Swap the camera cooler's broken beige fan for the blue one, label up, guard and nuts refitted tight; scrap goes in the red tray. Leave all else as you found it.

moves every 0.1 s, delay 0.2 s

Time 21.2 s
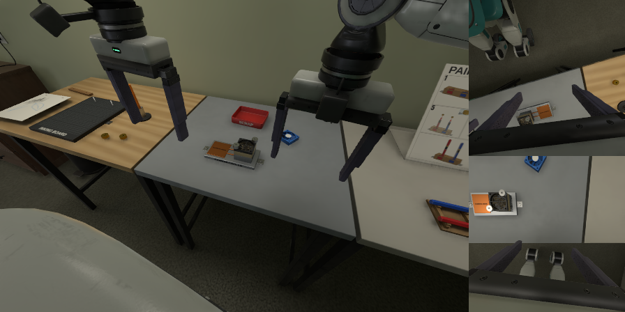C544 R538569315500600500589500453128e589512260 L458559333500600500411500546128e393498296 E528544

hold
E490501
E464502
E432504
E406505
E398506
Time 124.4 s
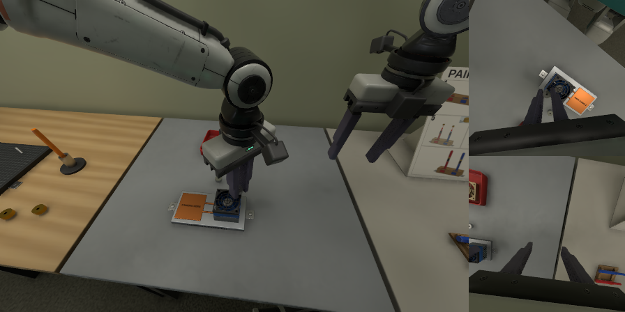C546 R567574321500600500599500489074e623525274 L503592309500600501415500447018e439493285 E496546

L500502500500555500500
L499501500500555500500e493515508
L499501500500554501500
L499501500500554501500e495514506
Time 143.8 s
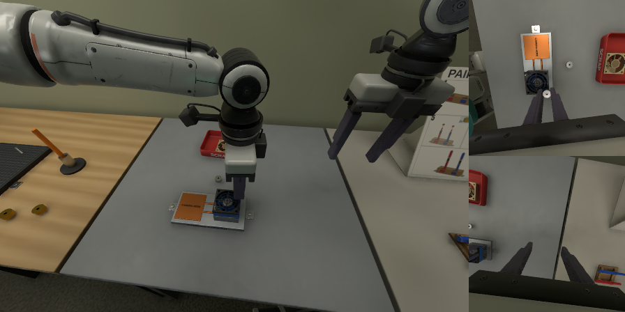C546 R566574321500600500599500489074e623525274 L503592309500600500501500600018e430512294 E496546

L498500500500554500500
L498500500501555500500e499507502
L499500500501555500500
L499500500501554500500
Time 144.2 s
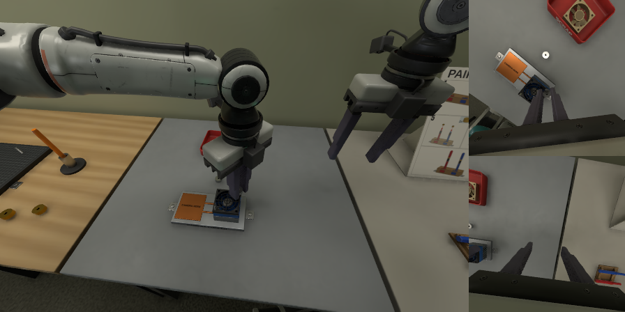C546 R566574321500600500599500489074e623525275 L503592309500600500574500567018e429516295 E496546

L499500501500554500500e499506501
L499500501500555500500
L499500501500556500500
L499500500500556500500e499505501
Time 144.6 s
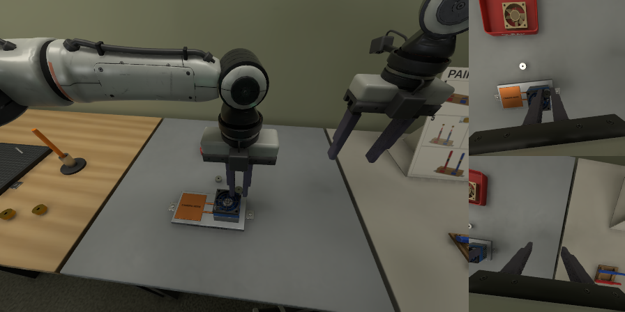C546 R567574321500600500599500489074e623525275 L503592309500600500598500483018e429520296 E496546

L499501500501554500500
L499501500501546500500
L499500500500536501500
L500499500500521501500
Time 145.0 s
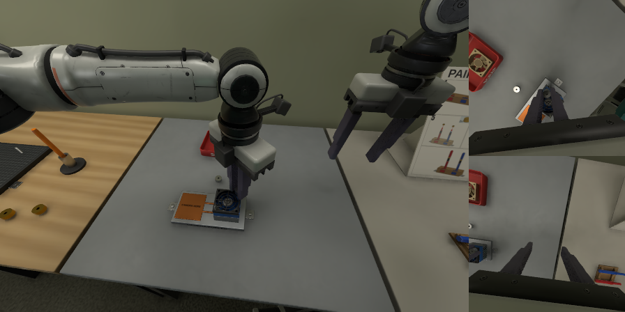C546 R566574321500600500599500489074e623525275 L503592309500600500555500417019e428522297 E496546

L501498500500508500500
hold
hold
L500498500500500500516
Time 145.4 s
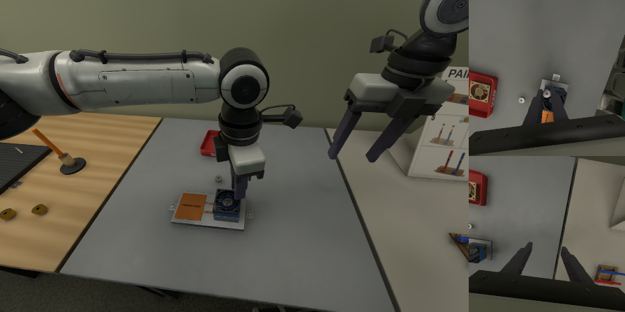C546 R567574321500600500599500489074e623525275 L502592309500600500524500403018e428524297 E496546

hold
hold
hold
L500499500
L500495500
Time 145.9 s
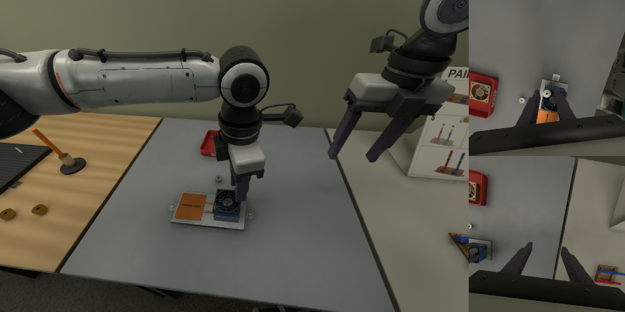C546 R567574321500600500599500489074e623525275 L502592309500600500524500403034e428524297 E496546

L500491500
L500489500500495500500e500490498
L500489500500489500500
L500488500500479500500
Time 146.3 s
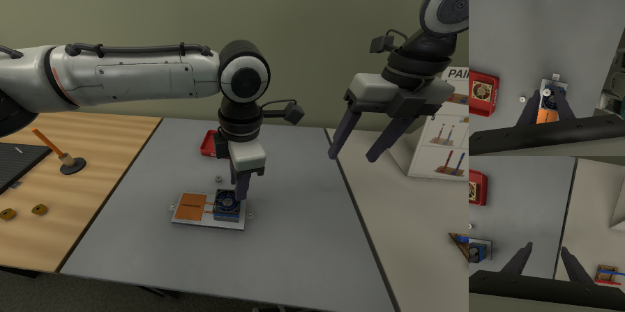C546 R567574321500600500599500489074e623525275 L502590309500600500524500403034e428523297 E496546

L500487500500469500500
L497489504500460500500e498489497
L494492508500454500504e496488496
L491497512500451500500e494493497
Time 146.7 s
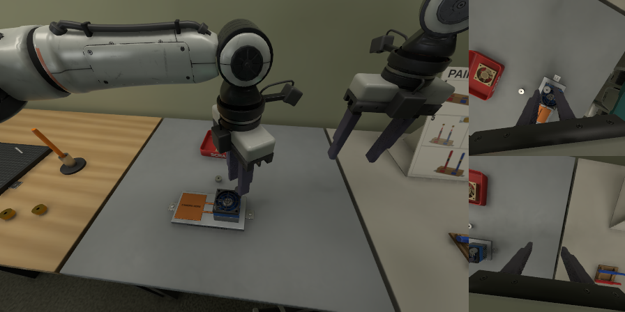C546 R567574321500600500599500489074e623525275 L502584309500600500552500415034e429519296 E496546

L489501516500450500507e493495497
L488504517500450500500e493495497
L488503517500450500503e494495497
L488503517500450500500e494495497
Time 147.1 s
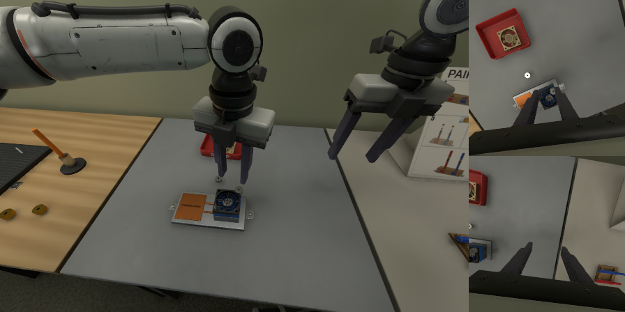C546 R567574321500600500599500489074e623525275 L500582313500600500592500461041e426515294 E496546

L488503517500450500503
L488503517500450500500
L488504516500449500500e497496498
L490507514500449500500e498495498
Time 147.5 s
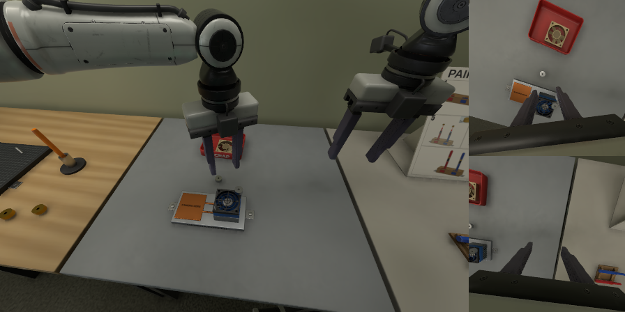C546 R567574321500600500599500489074e623525275 L494584321500600500594500535047e424513293 E496546

L492509511501450500500e500497499
L495514506500451501500e501499500
L498517503500452500503e502500501
L500517501500457500500e502501501
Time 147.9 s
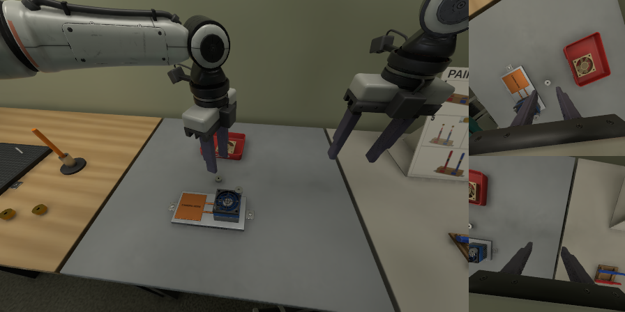C546 R567574321500600500599500489074e623525275 L489587328500600500534500594047e423512293 E496546

L500515500500464500500e503501501
L500512500500474500500
L500509500500484500500
L500509499500492500500
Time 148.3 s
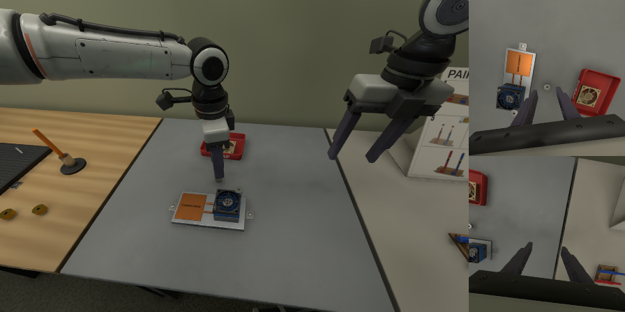C546 R567574321500600500599500489074e623525275 L489593329500600500477500597047e424512293 E496546

L500510500
L500506500
hold
hold
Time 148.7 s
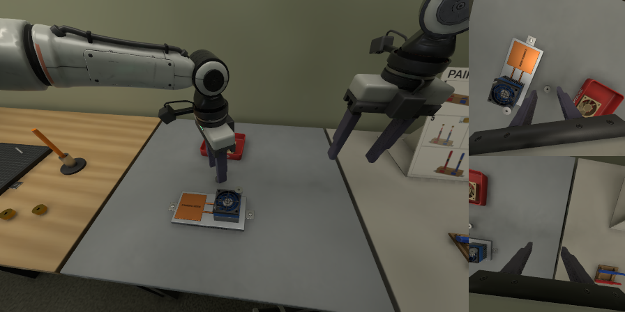C546 R567574321500600500599500489074e623525275 L489599329500600500456500590050e424514294 E496546

L500500500
L500501500500500500492
L500505500
L500510501500500500484
L500514501
